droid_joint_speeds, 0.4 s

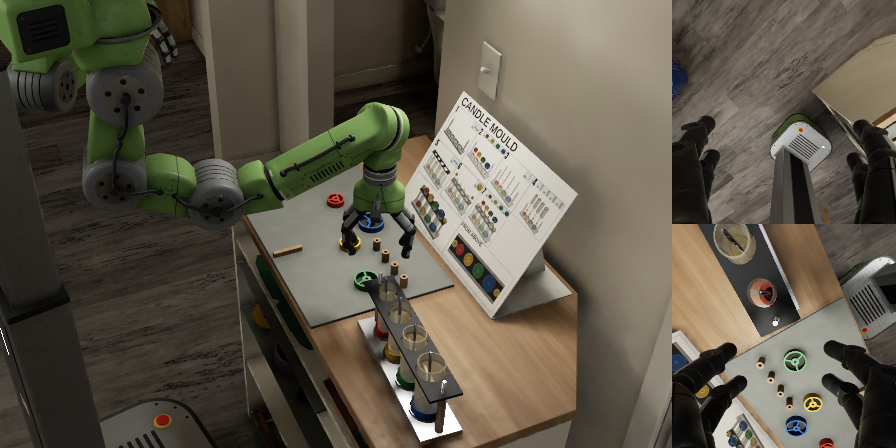R joints 21 -13 67 61 115 153 -47, 463 -350 174, 0 -2 -100, -78 63 -1, 83, tips 19 -53 147, 18 46 147, -18 47 147, -18 -47 147. L joints 45 -21 93 46 105 165 -172, 363 479 249, -1 0 -100, 61 -79 0, 126, tips 18 74 147, 18 -74 147, -18 -74 147, -18 74 147. Torso joints 837. Base. Camera -302 -1359 1200, 44 66 -61, 83 -55 0

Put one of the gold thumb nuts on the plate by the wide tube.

[-0.60, 0.10, -0.39, 0.35, -0.17, 0.20, 1.19, 0.59, 0.000, 0.029, 0.000, 0.000, -0.036, 0.000, 0.000, -0.036, 0.000, 0.000, 0.036, 0.000, 0.00, 0.00, 0.00, 0.00, 0.00, 0.00, 0.00, 0.00, 0.000, 0.000, 0.000, 0.000, 0.000, 0.000, 0.000, 0.000, 0.000, 0.000, 0.000, 0.000, 0.000, 0.000, 0.000, 0.000]
